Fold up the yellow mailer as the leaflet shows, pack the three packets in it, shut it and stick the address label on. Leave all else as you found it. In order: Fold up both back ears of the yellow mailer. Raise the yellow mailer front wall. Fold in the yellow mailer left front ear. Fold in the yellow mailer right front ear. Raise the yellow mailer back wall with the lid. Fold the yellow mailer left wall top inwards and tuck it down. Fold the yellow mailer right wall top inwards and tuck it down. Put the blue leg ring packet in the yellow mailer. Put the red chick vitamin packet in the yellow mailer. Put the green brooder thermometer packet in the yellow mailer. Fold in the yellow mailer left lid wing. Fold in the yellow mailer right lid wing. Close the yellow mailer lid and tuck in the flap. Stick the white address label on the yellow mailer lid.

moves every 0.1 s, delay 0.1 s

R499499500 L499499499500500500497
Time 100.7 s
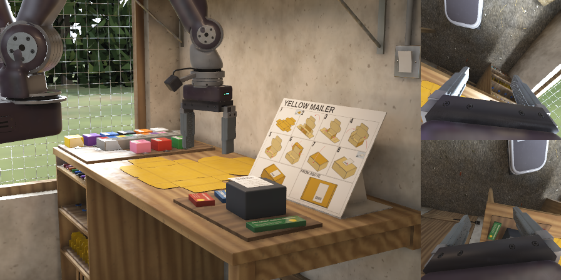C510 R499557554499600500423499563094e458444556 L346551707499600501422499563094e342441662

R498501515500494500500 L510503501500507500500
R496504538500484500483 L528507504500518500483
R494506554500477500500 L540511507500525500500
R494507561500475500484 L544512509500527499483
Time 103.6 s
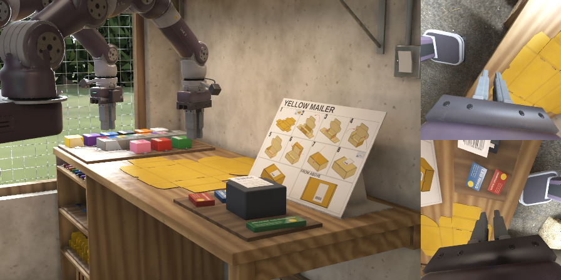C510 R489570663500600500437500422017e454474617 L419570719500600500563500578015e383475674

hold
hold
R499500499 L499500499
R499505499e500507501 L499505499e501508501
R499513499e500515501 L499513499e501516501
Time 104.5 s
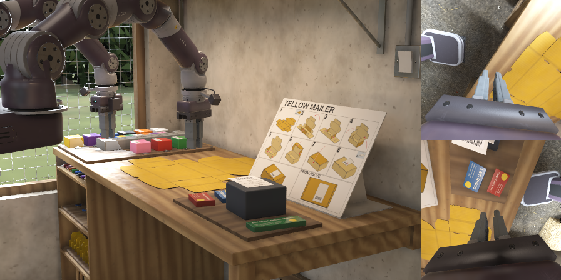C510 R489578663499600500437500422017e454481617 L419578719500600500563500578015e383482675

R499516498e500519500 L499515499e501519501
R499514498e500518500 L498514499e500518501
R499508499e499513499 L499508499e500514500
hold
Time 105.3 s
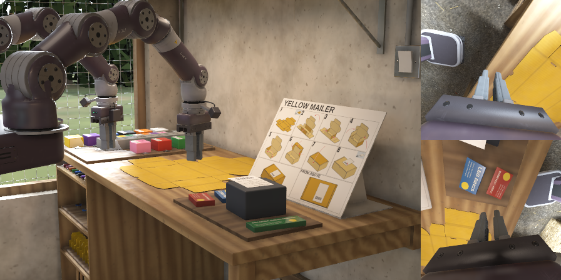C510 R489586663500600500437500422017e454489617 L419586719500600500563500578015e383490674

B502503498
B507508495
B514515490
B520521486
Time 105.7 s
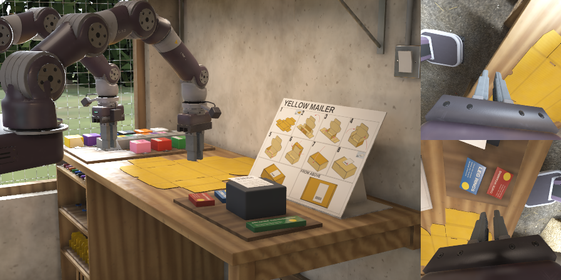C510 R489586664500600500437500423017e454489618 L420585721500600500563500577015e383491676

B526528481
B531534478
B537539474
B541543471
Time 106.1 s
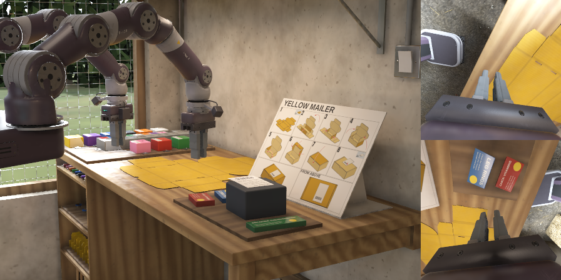C510 R492586672499600500433500426017e454489628 L425586732500600500567500574015e386491690

B544546469
B547549467
B549551465
B550552464
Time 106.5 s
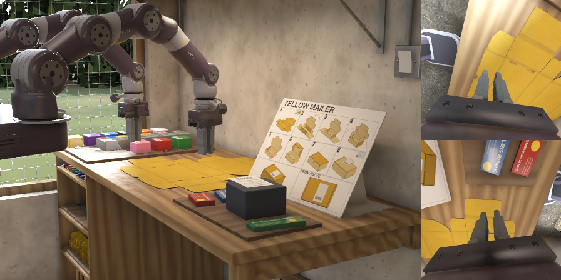C510 R496586686500600500427500432017e455489646 L435586752500600500573500568015e393491714

B551553464
B549552465
B548550466
B546548468
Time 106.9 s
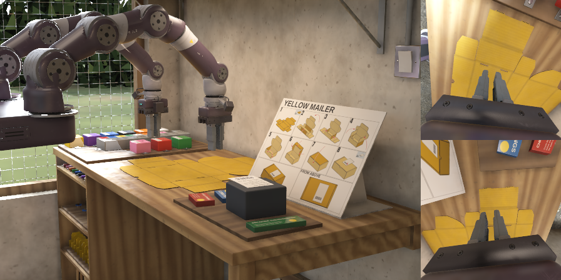C510 R504586702500600500420500440017e459489666 L450586774500600500580500560015e404491740

B542545470
B538540473
B534535476
B528530480
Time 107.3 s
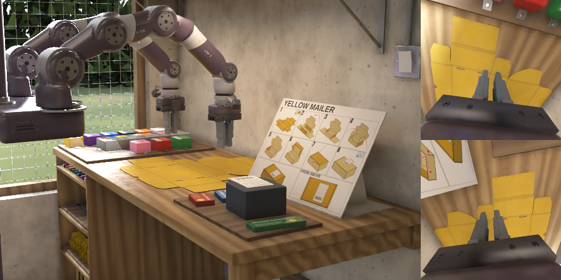C510 R511586715500600500415500447017e463489683 L464586792500600500585500553015e415490761

B522524484
B516518488
B510511493
hold
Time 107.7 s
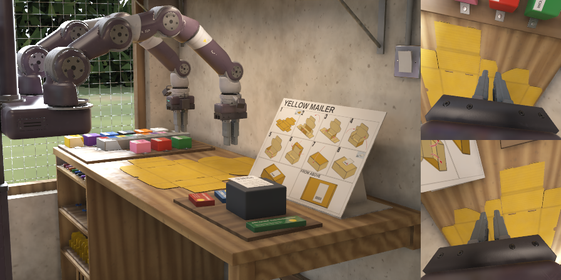C510 R516586723500600500412500452017e466489692 L473586802500600500588500548015e422490773

hold
hold
hold
hold
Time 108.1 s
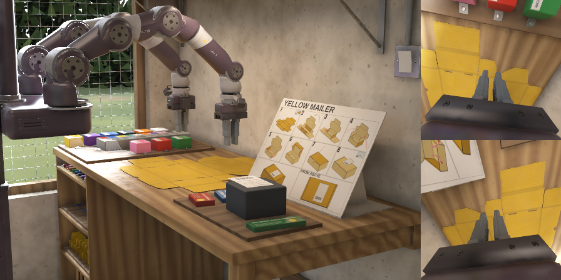C510 R516586722500600500412500452017e466489693 L473586801500600500588500548015e423490774

hold
hold
hold
R498501500500500499507 L499501497500500499508
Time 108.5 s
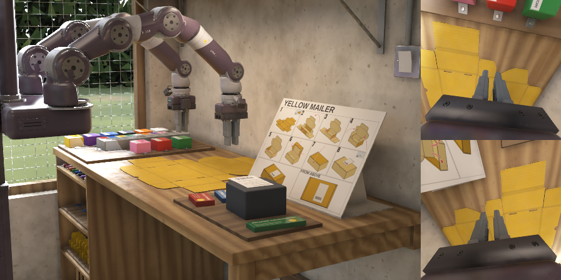C510 R517586723500600500412500452017e467489693 L474586802500600500588500548015e423491774

R492513508502500498500 L502512489501500497500
R485527517503500496513 L505525481502500496511
R482534521501499499500 L506532477501499499500
R482535521498499502503 L506533476499499503504
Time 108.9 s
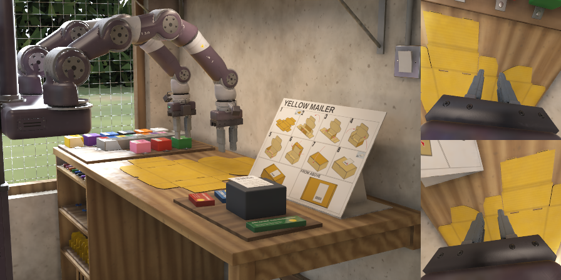C510 R514592726502600502412503452032e466491696 L475591798503600501588496548031e424492772

R485537519 L506534479499500503500
R487538515 L504535483
R491530508 L501528489500500500500
R496519502 L499518496
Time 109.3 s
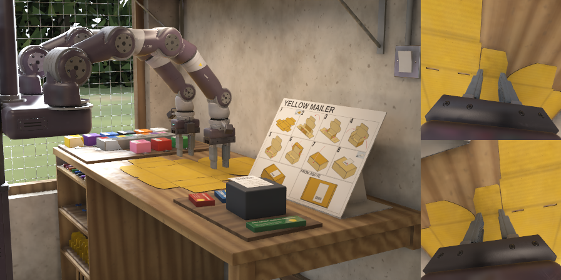C510 R507609735500600500413500451035e465503703 L478608789500600500587500548035e429504769

R499511500 L499511499
R499508500 L499508499
R500506500 L499506499
R499506499 L499507499
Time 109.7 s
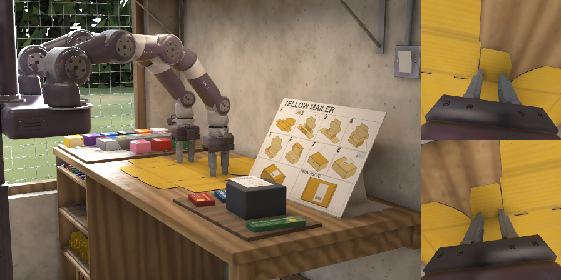C510 R507614735501600500413500451035e466509704 L478612788500600500587500549035e430509769

R499505499500500501500
hold
hold
hold
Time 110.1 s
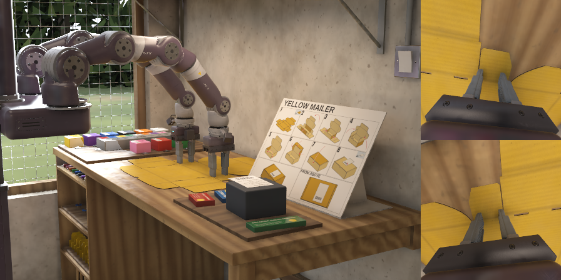C510 R507614735500600500413500451035e466510704 L478612788501600501587499549035e430509769

R498505494 L498507495
R497505489 L496507490
R496506485 L495507485
R495506483 L494507483
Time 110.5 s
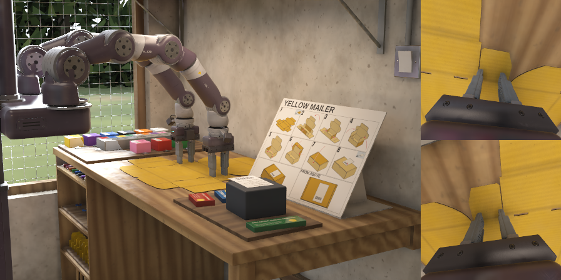C510 R507614734500600500413500451034e466509703 L478612787501600501587499548035e431509768

R495506482 L494507482
R495506482 L494507482
R495506482 L494507483
R496506484 L494507485
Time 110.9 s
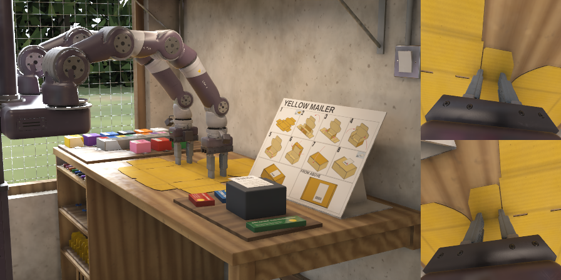C510 R505614729500600501413500451034e467506701 L477612782501600501588499548035e431506765

R496506487 L495507489
R497504491 L497506493
R498497494 L497498496
R501490493499499500488 L496491500499499501487
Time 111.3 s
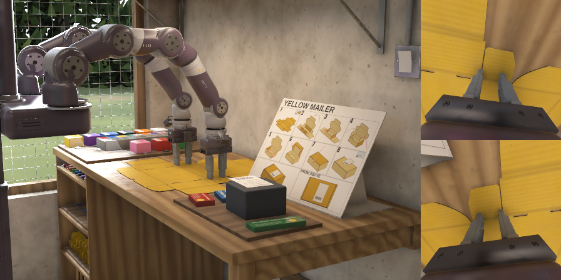C510 R504614726500600501412500452034e467504700 L476612779500600501588499548035e431505763

R510487480499498499500 L489488517500501500500
R518491465499497499492 L479490534501503500485
R523495457498496499500 L473494543502503501500
R523499458498496499500 L475497542502503501500
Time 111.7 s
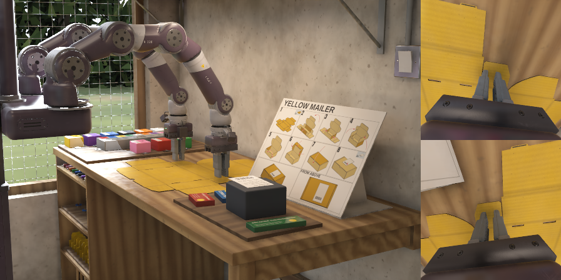C510 R510611715500600499414500449016e469500695 L470609788500600501589500546015e428501767

R515505473 L484504526
R506511489 L494511510
R500512499 L499512501
R499509500 L499509500
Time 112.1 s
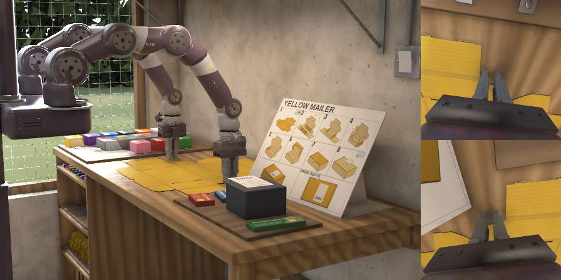C510 R515614706501600498416500446016e473502688 L465612797499600502590500544015e425502774

R498506500 L499506499
R499505500 L499504499
R499506500 L499505499
hold
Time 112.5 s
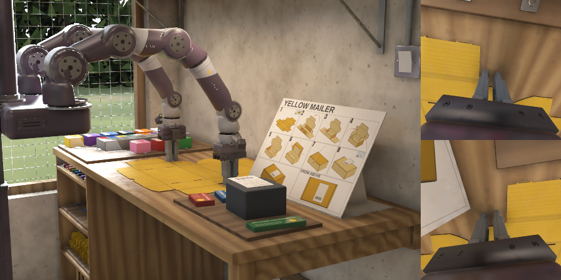C510 R515615707501600498416500446016e473505689 L465613797499600503590499544015e426504775

hold
R497505503 L502504497
R495505506500501499500 L504504496500501501500
R493504509 L506504494
R492504510500501500500 L507504493
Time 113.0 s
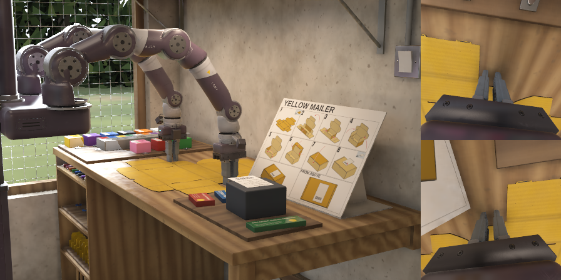C510 R515615707501600498415500447016e473505689 L466613797499600503590500544014e426504774

R492504510 L508503493499501500500
R493503510501502501500 L507503493499502500500
L505503493
hold
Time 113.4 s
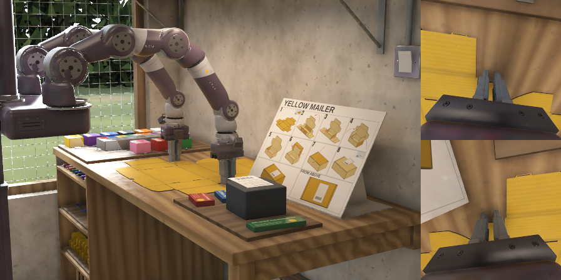C510 R514615709502600497415500447016e472505691 L467613796498600503590500544014e427505773

hold
R496501504504499498500 L504500496500501495500
R497498503506499494500 L503498498501501491500
R497497502507499492500 L502497498502501489500
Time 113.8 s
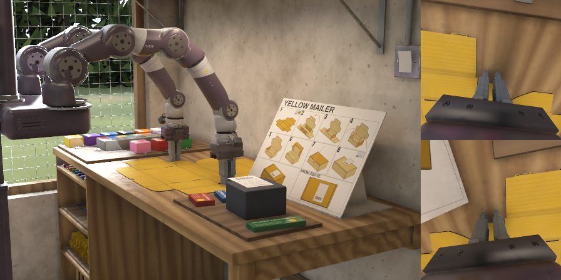C510 R514615710504600497414502449016e472504691 L468613796499600505590498543015e427505773

R497496503508499492500 L502496498502501489500
R496495504508500493500 L501494496502500490500
R496493505507501494500 L502492495501498491500
R495491505505505497500 L502491493499495493500
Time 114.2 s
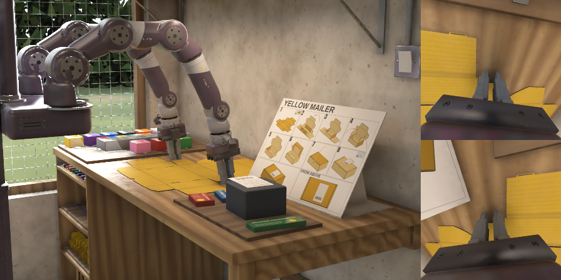C510 R514614710515599506415516449016e470498689 L468612797514599509589484542015e424499773

R493491506504507500500 L503491492498493496500
R493490509503506501500 L503490489498494499500
R491489512502503502500 L505488486498497500500
R489486516500499505500 L508486482496501502500
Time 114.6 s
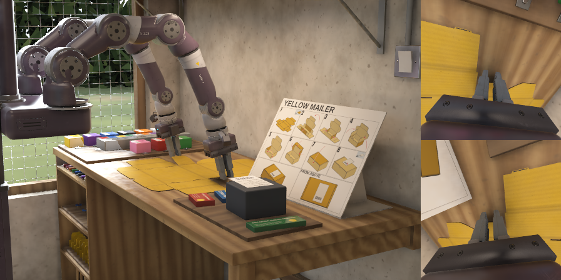C510 R513609710520598509412522457016e468494689 L469607796518598510584479549015e423495772

R487485521498495507500 L510487478495505505500
R484490525497496509500 L512491474494504508500
R485495527496498510500 L513495474494502509500
R485497526496500509500 L513496475495500508500
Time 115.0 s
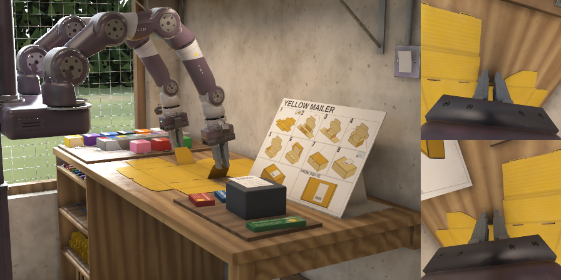C510 R509603717512599506413514453016e465490692 L472601788512599506587487547015e425492767

R484498525496500508500 L512499474496500507500
R484503523498500505500 L511503474498500505500
R486508522499500503500 L511507476499500503500
R488513520 L510513479
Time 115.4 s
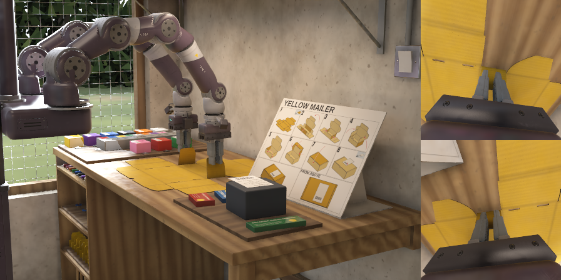C510 R504602726502600500412502453016e464494699 L477601780502600501588498547015e429496762

R490516518 L508517482
R492517513 L505517488
R495514508 L503514492
R497511504 L501511496
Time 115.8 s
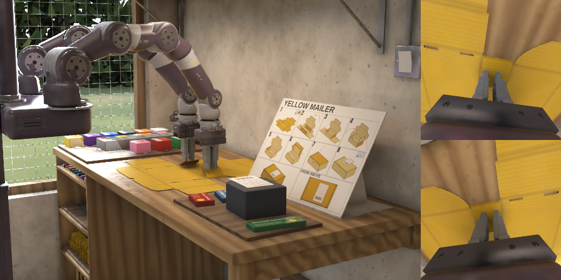C510 R500608734500600500412500453016e462501705 L481606771499600501588500547015e432503758

R498507502 L500508498
R499504500 L500504499
hold
hold
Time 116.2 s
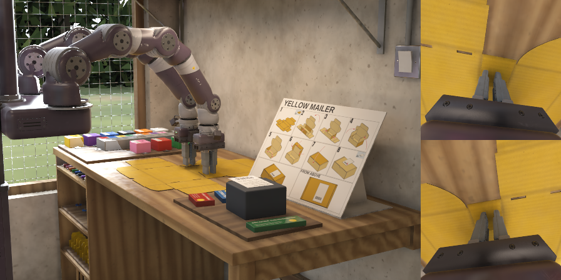C510 R499612736500600500412500453016e462504706 L482610770500600501588500547015e433506757

R503488494 L497490504
R507477488 L494478510
R510473482 L491473517
R510479477 L487479521
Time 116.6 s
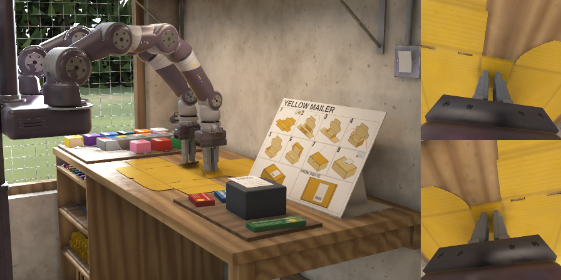C510 R501608734500600500412500453016e463500704 L481606772500600500588500547015e432502758

R512487474 L485487525
R513491474500500500503 L482492525500500500497
R506483480501500501500 L472487512
R495474489501500501504 L461480495500499500500
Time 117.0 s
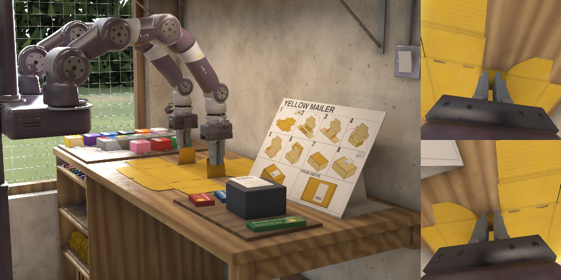C510 R506602724500600501412500453018e465494697 L475600782500600500588500547012e428496764

R482473497502500501500 L453483479
R472481503503500501503 L452493471500498501497
R468491507503500502500 L454500466
R468498511502500502506 L457503464500499501500
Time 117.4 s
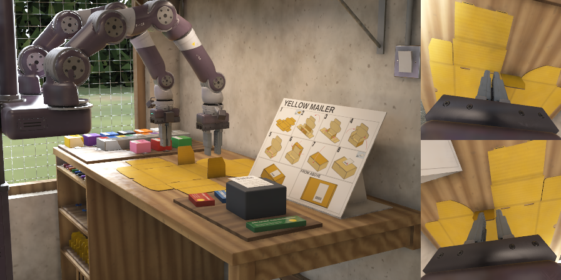C510 R502593721499600503412501453025e461483694 L460595777501600500588499548008e420481762

R471504514503500503500 L461505460500499501500
R476508516504500503506 L466507456500499501492
R479510517504500502500 L472509452500499501500
R480511517504500502506 L476511450500499500500
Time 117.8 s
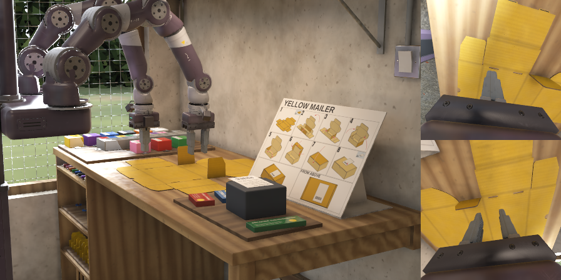C510 R488594727496600508412500453037e457481697 L442597760500600501587499550000e417476753

R480512518504500502500 L477511449499499500500
R482513519504500502505 L477512450499499500500
R485515519502500499500 L479518452
R488518518e498508509 L482523459500499500500e501521466
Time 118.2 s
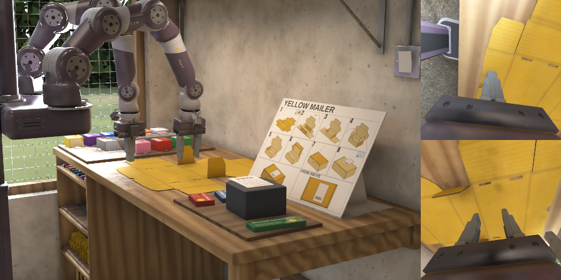C510 R481599734493599513412500453048e455485701 L434602742500600500586500551000e418478739

R491521514502500501500e500509509 L488522474e498522478
R494521510505500504500e505510506 L496517490e495518491
R497519504504500504500e508509502 L500511498e496513499
R499517501e507509502 L500508499e497510500
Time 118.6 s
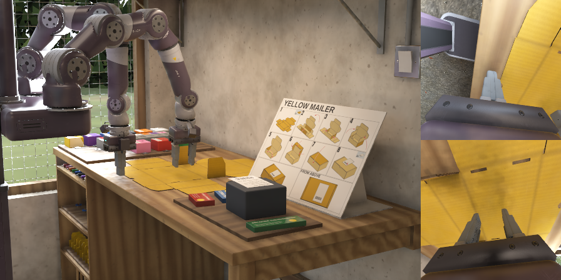C510 R477608741492598516412501453048e455491707 L428611728500600500585500552000e418485729

R500512500e505508502 L500506499e498508500
R500508500 L499505499e499506500
R499507500 Le500505500
R499507499
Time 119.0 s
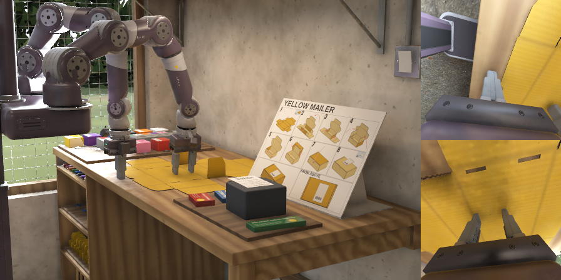C510 R477613742490598518412500453048e458496708 L428614728501600500585500552000e417488729

R499510499
R499512499
hold
R499513500
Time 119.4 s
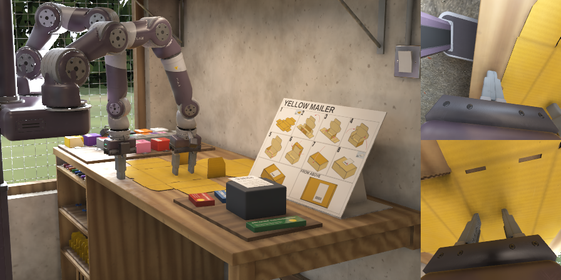C510 R477613742490598518412500453048e458496708 L428614728501600500585499552000e417488729

hold
hold
L501503502
L503503505
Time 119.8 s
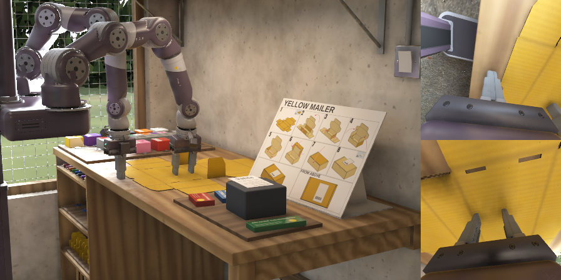C510 R477614742490598517412500453048e458497708 L428614728501600500585499552000e417488729

L506503508
L507503510
R499513499 L508503511
L508502511
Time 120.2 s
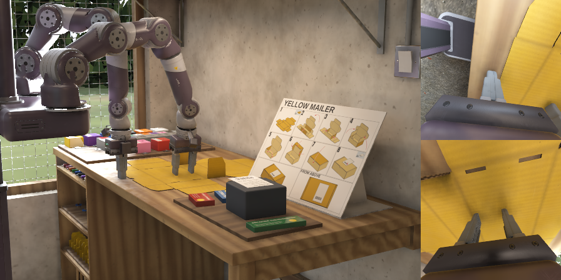C510 R477613742490598518412500453048e458497708 L429614729501600500586499552000e418488731

L508502511500500501500
L507502509
L506502507
hold
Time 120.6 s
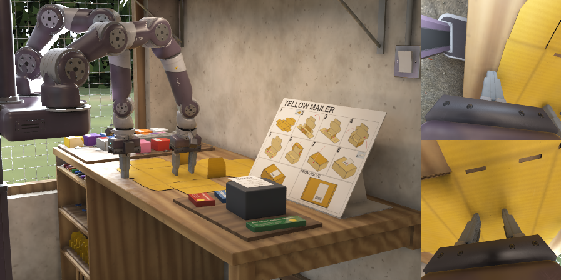C510 R477613742490598518412500453048e458497708 L431613732500600500586501551000e418489734

hold
L504502505
L503502504
Re502509502 L503499504500499496500e494499501
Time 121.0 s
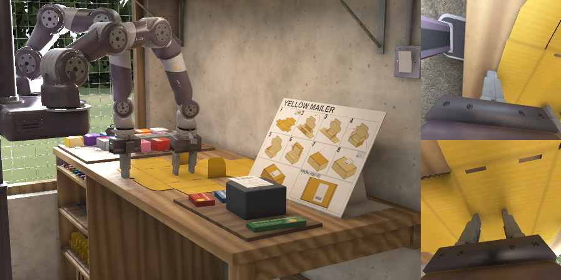C510 R477613741490598518411500454048e458497708 L431613732499600499586501551000e418489734

L504497504500499493500e490495502
Re502509502 L505496504500500487500e486495502
L505496505499502483500e488497503
L506496505500503481500e490498502
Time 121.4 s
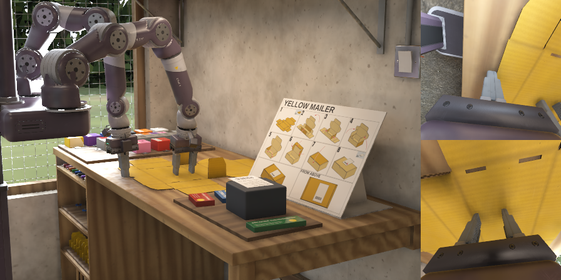C510 R477613741491598518411500454048e458497708 L431613732512599499586490550000e414488734

Re502509502 L507496505501503481500e490502501
L507493505502505483500
L508491505503508485500
L510488505504507491500
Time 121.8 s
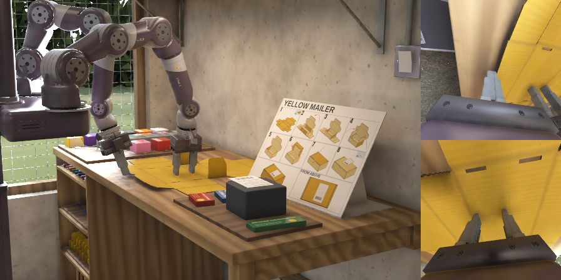C510 R477613742491598518411500454048e459497708 L432611733533594497584472546000e410489735

L512485506503503496500
L514480506500497498500
L517478507497492499514
L519481507498492499500
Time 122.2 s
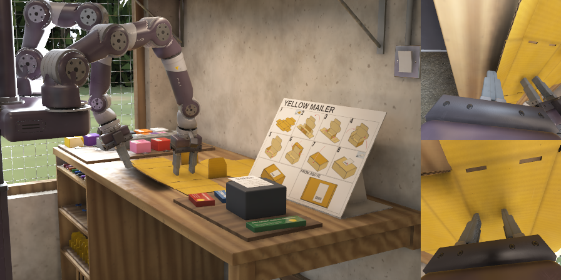C510 R478613742491598518412500453047e459496708 L435605735540592498583465542000e407484736

L521486509500496499534
L521492509
L519498509501499499520
L517504508
